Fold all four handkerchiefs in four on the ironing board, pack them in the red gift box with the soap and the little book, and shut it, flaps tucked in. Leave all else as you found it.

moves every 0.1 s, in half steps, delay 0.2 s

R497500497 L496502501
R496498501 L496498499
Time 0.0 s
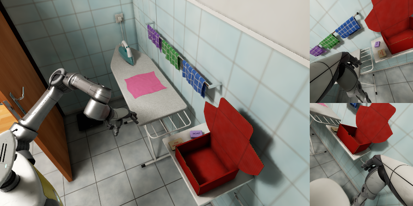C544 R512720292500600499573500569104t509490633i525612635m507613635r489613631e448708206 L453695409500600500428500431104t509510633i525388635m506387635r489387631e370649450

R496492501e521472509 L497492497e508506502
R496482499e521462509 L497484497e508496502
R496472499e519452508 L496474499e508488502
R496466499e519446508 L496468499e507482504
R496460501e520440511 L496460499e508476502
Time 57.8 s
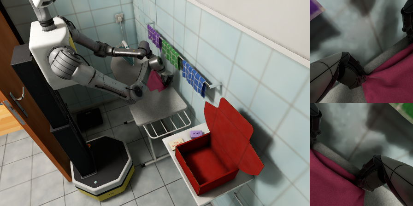C544 R506740552486599495591515539005t517541634i525561635m507562635r489562631e456688461 L486740600486599494409485462000t518454632i525438635m507439634r489439631e381690600

R499496498501500496500t499496500i500505500m500505500r500505500 L499496498503500497500t498510502i500494501m500495501r500495500
R499496498501500496500t500499500i500502500m500502500r500502500 L499496498t499504500i500498500m500498500r500498500
R499494498501500496500t499496500i500505500m500505500r500505500 L497494497503500497500t499504500i500495500m500496500r500495500
R497494497503500497500t500498500i500502500m500502500r500503500 L497492497501500496500t500501500i500498500m500498500r500498500
R497492497503500497500t499495500i500505500m500505500r500505500 L497492497501500496500t499504500i500495500m500496500r500496500
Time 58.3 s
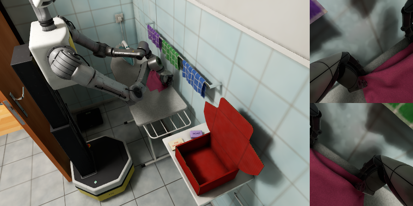C544 R506739552489599495592512538018t516533634i525568635m507568635r489569631e455688461 L486739600489599496409488461020t516468634i525431635m507431635r489431631e380690600

R495486495503500495500t500498500i500502500m500502500r500502500 L494488499503500495500t500502500i500498500
R491480494501500494500t499495500i500505500m500505500r500504500 L493480496503500495500t499505500i500495500m500495500r500495500
R487476493501500494500t500498500i500502500m500502500r500502500e505500489 L491474496503500495500t500502500i500499500m500498500r500498500
R485478492503500495500t499495500i500505500m500505500r500505500 L491476496501500494500t499504500i500496500m500496500r500496500e489496510
R483482492503500495500t500498500i500502500m500502500r500502500 L489482495501500494500t500502500i500498500m500498500r500498500
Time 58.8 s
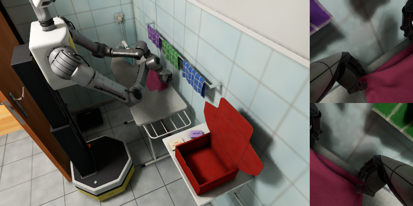C544 R504735551494600498592506539028t515529634i525573635m507573635r489574631e455690458 L485735600494600498408494461029t515472634i525427635m507426635r489426631e377691601

R479490493501500494500t499495500i500504500m500505500r500504500 L485490494503502495500t499505500i500495500m500495500r500495500
R475494492501500494500t500498500i500502500m500502500r500502500 L481496494503502495500t500502500i500498500m500499500r500499500
R468498488t499496500i500504500m500504500r500504500 L477496495501502494500t499504500i500496500m500496500r500496500
R462500487501500496500t500498500i500502500m500501500r500502500 L473498494501504496500t500502500i500499500m500498500r500498500
R460498487503500497500t499497500i500503500m500503500r500503500 L469498491501504496500t500503500i500497500m500497500r500497500
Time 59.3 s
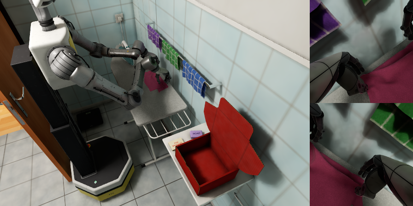C544 R498733549499600500592501539039t514523634i525579635m507579635r489579632e453693454 L480733599499600500407499462040t514477634i525421635m507421635r489421632e370692602

R458498486503500497500 L469500491501504496500
R461498489501500496500t500498500r500502500 L473498494503504497500t500502500m500498500r500498500
R467500490501500496500t500498500i500501500m500501500 L475500494503502497500i500499500
R475502492 L481500495501502496500t500501500
R481504492500500498500e498504491 L486504497500502498500
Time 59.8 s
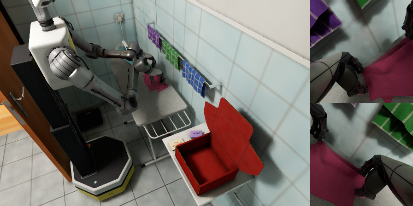C544 R489733547502600501592497539044t514521634i525581635m507581635r489582632e447697450 L474733597502600502406503465045t514479634i525419635m507419635r489418632e362694603

R485508494 L491506496500502498500
R489512495500500498500 L491510496500502498500
R493510496 L493510496
R495508495 L497508497500502500500
L499504498
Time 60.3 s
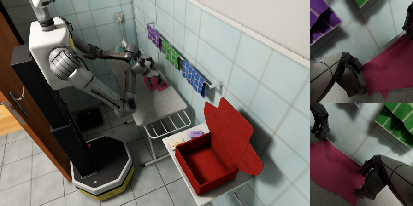C544 R486736546504600502592496538045t514520634i525581635m507581635r489582632e446699448 L471736597504600502406505467045t514480634i525419635m507418635r489418632e358695603

R499502498500500498500
hold
R499500498 L499498498
hold
hold
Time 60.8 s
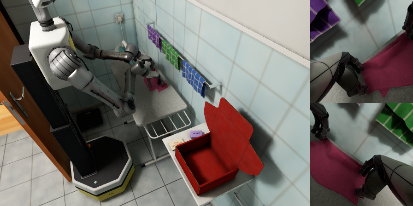C544 R486737546505600502592495538045t514520634i525581635m507581635r489582632e445699448 L471737597504600502406504467045t514480634i525419635m507418635r489418632e358695603

R497500497 L499502496
R495504495 L501504496
R493506494500498502500 L501506496
R493506494 L501506496
R493506496 L501506496
R493506496 L501506496
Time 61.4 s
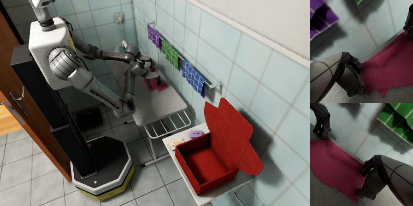C544 R485739545504600502592496539045t514520634i525581635m507581635r489582632e445700447 L472739597504600502406504467045t514480634i525419635m507418635r489418632e358696602

hold
hold
hold
R499500498 L500500498
R500504498 L500504498
R500508498 L499508498
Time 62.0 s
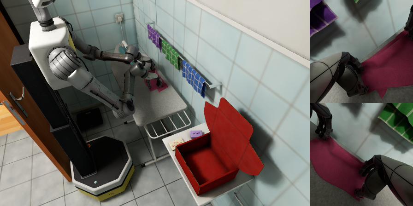C544 R484739545504600502592496539045t514520634i525581635m507581635r489582632e444700447 L472740597504600502406504467045t514480634i525419635m507418635r489418632e358696601

R499508498 L499510498
R499508498 L499510498
R499510498 L499510498
R500510498 L499512498
R500510498 L500510498
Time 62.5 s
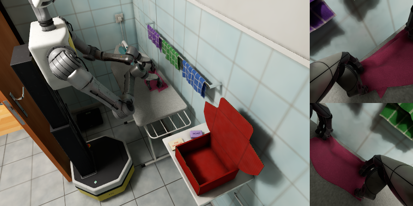C544 R484741545504600502592496539045t514520634i525581635m507581635r489582632e443700447 L472741597504600502406504467045t514480634i525419635m507418635r489418632e359696601

R500508498 L500508498t500501500
R500506498 L500508498500500498500
Lt500501500
Rt500499500
R499504498 L499506498t500500501
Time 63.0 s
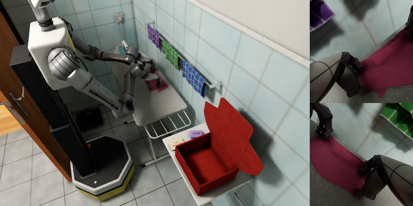C544 R484741545503600501592496539045t514520634i525581635m507581635r489582632e444700447 L472741597504600502406504467046t513480634i525419635m507418635r489418632e359696601

hold
R500504498t500501500r500498500 Lr500502500
Rt500508500i500496500m500498500r500495500 Lt500492499i500504500m500502500r500506500
R502506499t501515498i500492499m500496499r500495500 L500506498t501485497i499509499m500505499
Rt502522495i499489498m500494498r500496500 L502506499t502477495i499512498m500507499r500504500
R504504499t502521495i499491498m500493499r500496500 L504506499t501480496i499510498m500507499r500503500
R504502499502500499500t500510498r500496500 L502504499t500492499i500506499r500505500
R500502498t498500501i500499501 L499504498t498500501i500503500r500503500
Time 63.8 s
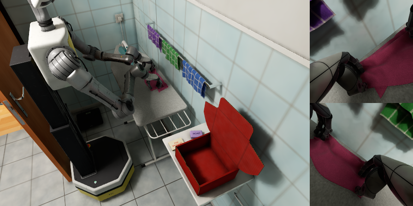C544 R485742545504600501592496539018t517539630i524571633m507575634r489575632e444700447 L473742597504600502406505467017t517460630i524429634m507426634r489424632e359697601

R499502498t497492503i501503502m500501501r500501500 L499504498t497508502i501498501m500498501r500499500
R499504498t497487504i501506502m500503502r500503500 L499506498500500500500t497513503i501495501m500497501r500496500
R502504499t498487503i501507502r500503500 L500506498t498514503i501494502m500497501
Rt498488502r500501500 L500508500t498513503r500499500
R502508499t498488502 L502510500t498514503i500495501m500499501
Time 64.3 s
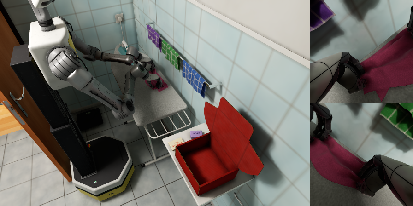C544 R485742545504600503592495539023t516535633i525573635m507574635r489576632e444700447 L474742597505600502406506467022t516464632i525428635m507425635r489424632e359697600

R500508498i500501500m500500501r500499500 L500510500i500497501m500501501r500502500
R500506498t498489502 L498510500t498513502
R500506498t499495501i500498499r500497500 L498508500t499506502m500501500r500502500
R500506498t500502500i500495499m500499500r500494500 Lt500499500i500504499m500502499r500505500
R501506496t500510498i499492498m500498499 L498510501t500491498i500507498m500503498r500505500
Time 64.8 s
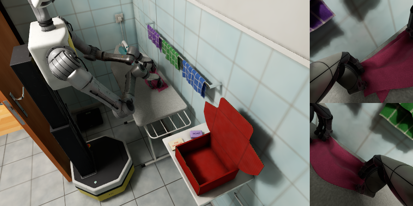C544 R486742546504600503592495539027t515531633i525575636m507574635r489575632e444700448 L475742597505600502406505467027t516468633i525425636m507426636r489426632e361696600

R502506499t501517495i499490497m500496498 Lt501484495i499511497m500505498r500504500
R504504499500500498500t501518495i499491498m500495498r500498500 L500508502t501483495i499509498m500505499
Rt500511496i500494499m500495499r500498500 L502504500500500498500t500488496i499507498r500501500
R500502498t499504499r500498500 L498504500t499495499m500503500r500502500
Rt498498501i500499500r500497500 Lt498502501i500502500m500501500r500503500
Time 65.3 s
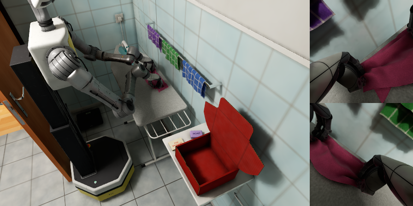C544 R487742546505600502592495539002t518547629i524563633m507569633r489569632e444700447 L475742597505600502406505468003t518453629i524435633m507432633r489431632e361697600

Rt498495502i500501501m500499501r500497500 Lt498505503i500500501m500500501r500503500
Rt498493503i500503502 Lt498507503i500499501m500499501
Rt497485504i501509503m500503502r500506500 Lt498507503i500499501r500502500
Ri501510502 Lr500502500
Rt498489502i501510502m500504502 Lt499505502i501498501
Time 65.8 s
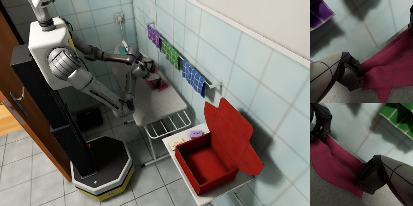C544 R487742546505600503592494539007t517542632i524563634m507568634r489565632e444700447 L475742597506600502406506468007t518457631i524435634m507433634r489435632e360697600

Rt498490502i501508501 Lt499505502m500500501
Rt498490502 Lt499506502r500501500
Rt498490502m499503501
Rt498489502i500501500m499503501 L498506500
Ri500499500m500503501
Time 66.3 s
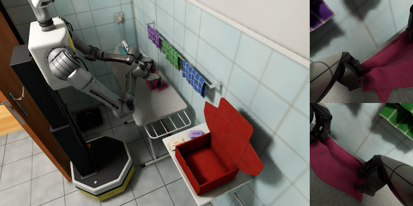C544 R487742546505600503592494539021t516535633i525575636m507570635r489572632e444700448 L475742597506600502406506468008t517458632i525435634m507433635r489437632e360697600

Rt498488502i500498500
Ri500496500 Li500498501
R497504497t498488502 Lt499506501r500499500
Rt498488502m500502501 Lt498508502i500497501m500498501r500496500
Lt498509502i500495501m500497501r500493500
Rt498489502 Lt498510502m500497500r500494500
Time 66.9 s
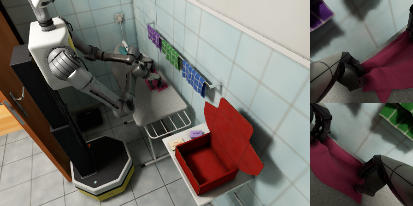C544 R487741546505600503592495539024t515531634i525571636m506572636r489572632e444700448 L475742597506600502406506468009t517459632i524435635m507433635r489436631e361697600

R499498498m500501500 L499498498500500500500t498511502i501495501m500497500
Rm501500500 Lt498512502i501496501m500497500
Rt499493501m500499500 Lt498510501m500499500
R499502498t499497500m500498499 Lt499508501i499500500
Rt500498500 L496502499t499507501
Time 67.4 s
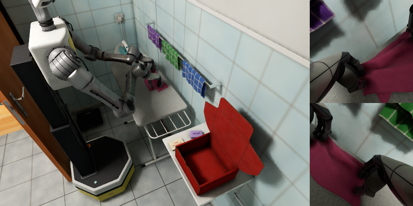C544 R487741546504600503592495539031t514525635i525571636m507572636r489572632e444700448 L476741597506600502406506468022t516468634i525429636m507429635r489430632e361697600

Rt500499500
Rt500499500i500501500m500501500r500501500 Lt499502500i500502499r500501500
R499506498t499497499i500504499m500504500r500504500 Lt500495499i500505499m500501500r500505500
R499510498t499493499i500508500m500508500r500507500 Lt501490498i500507498m500503499
R499510498t498489499i500510500m500510500r500510500 Lt501484496i499508498m500504499
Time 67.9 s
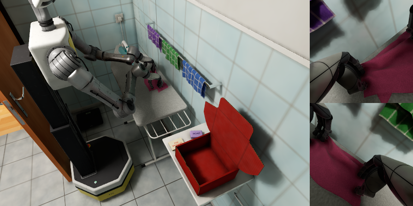C544 R487741546504600503592495539033t514525634i525573635m507574635r489574632e444700448 L475741597506600502406506468021t516468633i524433635m507430635r489433632e361696600

R499512498t498486499i500510500m500509500r500510500 Lt501489497r500502500
R499510498t498485500m500506500 Lt499497500i500501500r500502500
Rt497485500 Lt498504502r500502500
Rt497485501 Lt498506502i501497501m500500501r500502500
Rt497485501 L499498498r500502500
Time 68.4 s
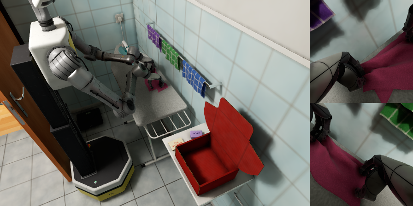C544 R488742546504600502592495539048t514521632i525585635m507584635r489585632e444700448 L475742597506600502406506468005t517457632i524439633m507434634r489436632e361697600

Rt497485501 Lt499505501r500502500
Lt499504501i500499501
Rt498486501
R497508495 Lt499504501i500499501
hold
Rt500501500i499497500m500499500r500496500
R495508495t501510500i499494500m500497500r500494500 Lt499503501
Rt501517498i499492499m500496499
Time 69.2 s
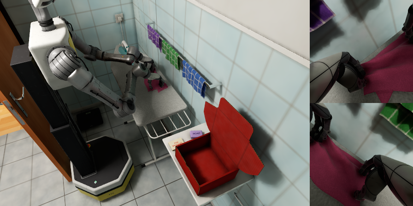C544 R488741547504600502592495539054t513515634i525585635m507585635r489585632e444700448 L475742597506600502406506468011t517462633i524436635m507434635r489439632e361697600

Rt501521497i499490499m500494499r500496500
Rt501516497i500493499m500495499r500496500
Rt500509499m500495500r500495500
Rt499501500r500494500
R500504498t499497502i500500501
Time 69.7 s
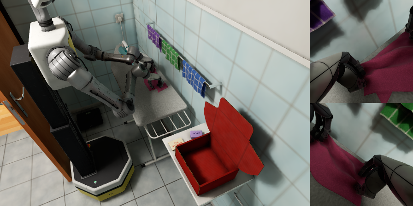C544 R487742546504600502592495539026t516533632i524573634m507577634r489576632e444700448 L475741597506600502406506468013t516463633i524435635m507434635r489439632e361697600

R500506498m500498501r500497500
Rt499496501i500501500m500500501r500499500
R499508498t498493501i501504500m500502500r500504500
Rt498490501i501507500m500504500r500508500
Rt498490502i500506501m500505501r500508500
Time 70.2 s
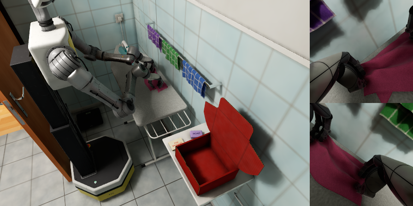C544 R487742546504600503592495539028t516531632i525575635m507576635r489574632e444700448 L475741597506600502406506468013t516463633i524435635m507434635r489439632e361696600

Rt498488502
Ri500499500m500501500r500500499
Rt498487502i500499500m500501500r500499500
Rt498490502
Rt499495502r500496500
Rt499502500i500496499m500498499r500494500
Rt500509498i500492498m500496499
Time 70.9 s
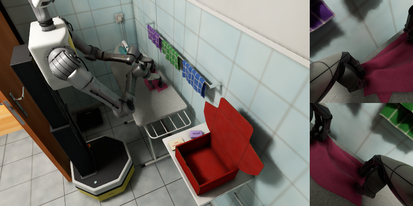C544 R488742546505600503592495539032t515530633i525578635m507579635r489578632e444700448 L475741597506600502406506468013t516464633i524435635m507434635r489439632e361696600

Rt500511497i499491498m500495499
Rt501514496i499492498m500495499r500499500
Rt500512497i499494499m500495499r500498500
Rt499507499i500495500m500495500r500497500
R497506497t499502500r500497500
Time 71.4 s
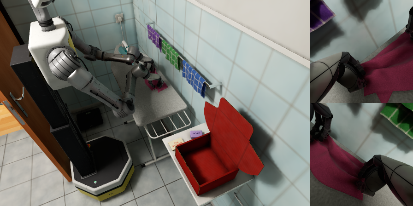C544 R487742546505600503592495539010t518544629i524568633m507574633r489573631e444700448 L475741597506600502406506468013t516464633i524435635m507434635r489439632e361696600

Rt498498501i500498500r500497500
R497508497t498496502i500499500r500497500
Rt498495503i500500501m500498501
Rt497487504i501505502m500503502r500502500
Ri501504501m500499501
Rt499495502i501503501m500501501r500499500
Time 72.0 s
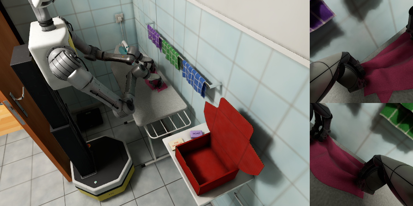C544 R488742546505600503592494539010t517542632i524566634m507571634r489568631e444700448 L475741597506600502406506468013t516464633i524435635m507434635r489439632e361696600

R497508495t499501500i500499500m500499500r500497500
Rt500508498i500495499m500498499
Rt500510497i499493498m500496499
Rt500508497r500499500
Rt500508497i499492498m500496499
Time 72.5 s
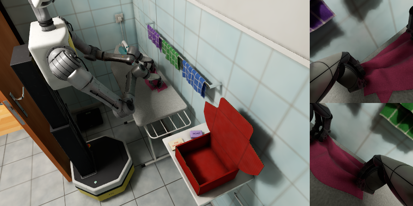C544 R488742546505600503592494539005t518547631i524567634m507570634r489567631e444700448 L475741597506600502406506468013t516463633i524435635m507434635r489439632e361696600

Rt499506498r500499500
Rt499506498m500497500
R497506497499500504500t499506498i499492498m500497500r500498500
Rt499506498
R497506497497500503500t499507497m500497499
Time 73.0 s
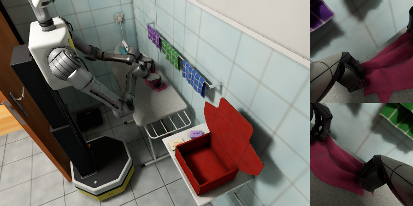C544 R488742546505600503592494539000t519551630i524565634m507568634r489566631e444700448 L475741597506600502406506468013t516463633i524435635m507434635r489439632e361696600

R497506497497500503500t500507497i499491497m500496499r500499500
R497506497497500505500t500508497r500499500
Rt500508497
R499506496499500504500t500508497r500499500
R499506496499500504500t500508496
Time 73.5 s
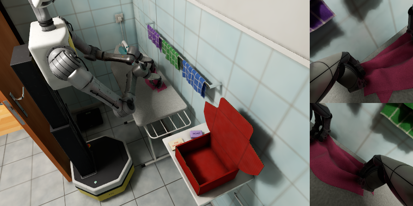C544 R487742546502600502592497539000t519551630i524565634m507565634r489564631e444700449 L475741597506600502406506468013t516464633i524435635m507434635r489439632e361696600

R499506496497500503500t500508496
R497508497497500503500t500508496
Rt500508497
R497506495t500508497
Rt500508497
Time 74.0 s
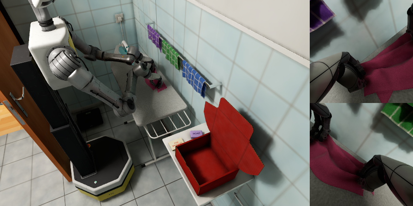C544 R488742546501600501592499539000t519551630i524565634m507565634r489563631e445699449 L475741597506600502406506468013t516463633i524435635m507434635r489439632e361696600

Rt500508496i499490497
R497508495t500508496
Rt500508496
Rt500508496
Rt500508496
Rt500508496
Rt500508497
Rt500508497
Rt500508497
Rt500508496r500499500 Lr500499500
Rt500508496 L499498498t499502501i500499500m500499500r500496500
Rt500508496 L499494498t499504501i500496500m500498500r500493500
Rt500508496 L498490500t500503501i500498500m500499500
Rt500508496 L498488500500500498500t499505500i500496500m500497500r500494500
Rt500508496 L499490498t500501500i500499500m500499500r500499500
Rt500508497 L499494498502500499500t499503500i500496500m500496500r500496500
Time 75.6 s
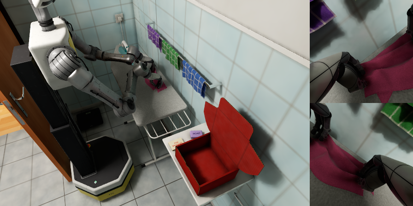C544 R488742547501600501592499539000t519551630i524565634m507565633r489562631e445699449 L475740598506600502406506468019t516467634i524432635m507432635r489431632e360696601

Rt500508497 L499496498t500501500i500499500m500499500r500499500
Rt500508497 L497496497500500498500t499504500i500496500m500496500r500496500
Rt500508496 Lt500501500i500499500m500499500r500499500
Rt500508496 L496498499500500498500t499503500i500496500m500497500r500496500
Rt500508496 Lt499506500i500494500m500494500r500494500
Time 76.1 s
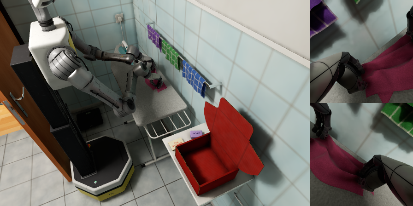C544 R488742546501600501592499539000t519551630i524565634m507565633r489562631e445699449 L475739597507600502406508468027t515471634i525428635m507428635r489428632e359697601

Rt500508496 L499500498t499509500i500491500m500491500r500491500
Rt500508497 L499502498t499508500i500493500m500492500r500493500
Rt500508497 L499504498
Rt500508496 Lr500498500
Rt500508496
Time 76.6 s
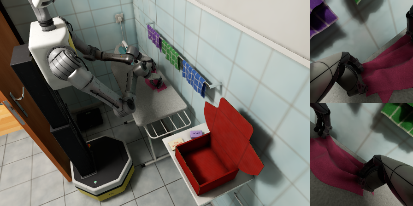C544 R488742546501600501592499539000t519551630i524565634m507565633r489562631e445699449 L474740598508600503406508468045t514480634i525418635m507418635r489418632e359697600

Rt500508496
Rt500508497
Rt500508497
Rt500508496
Rt500508496
Rt500508496 L500500498
Rt500508497 L500504498
Rt500508497 L500510498
Rt500508496 L500514498
Rt500508496 L499516498
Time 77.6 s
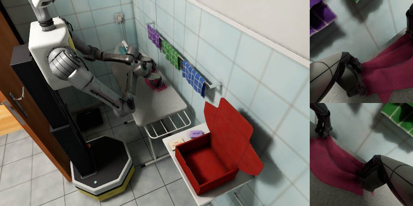C544 R488742546501600501592499539000t519551630i524565634m507565633r489562631e445699449 L475741597508600503406509468048t513481634i525418635m507417635r489417632e359697600

Rt500508497m499498500
Rt500508497 L498512500
Rt500508496
Rt500509496m500498499 L499510498
Rt500509496 L499508498
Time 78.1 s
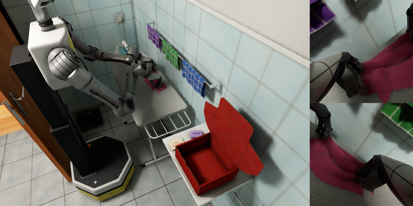C544 R487742546501600501592499539000t519551630i524565634m506564634r489562631e445699449 L475741597507600502406507468048t513481634i525418635m507417635r489417632e360697600

Rt500509496
Rt500509496i500490497
Rt500509496
Rt500509496i499490497
Rt500509496 L499510498
Rt500509496
Rt500509496 Lt500499500r500501500
Rt500509496 Lt500496500i500502500m500501500r500504500
Rt500509496 L500508500t501489499i500505500m500503500r500506500
Rt500509496 Lt501483497i500509498m500504499
Rt500509496 Lt501481497i499509498m500505499r500503500
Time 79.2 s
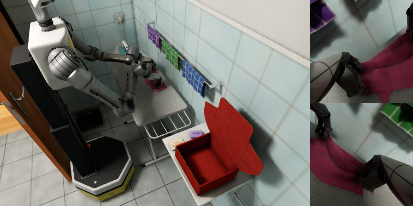C544 R487742546501600501592499539000t519551630i524564634m506564633r489562631e445699449 L475741597507600502406507468045t513481634i525420635m507418635r489420632e360697600

Rt500509496 Lt501484497i499507499m500505499r500503500
Rt500509496 L500506498t500494499i500502500r500504500
Rt500509496 Lt499501501i501500501m500502501r500505500
Rt500509496 L500506498t498504502i501499501r500504500
Rt500509496 L500508498t498505502i500499501r500503500
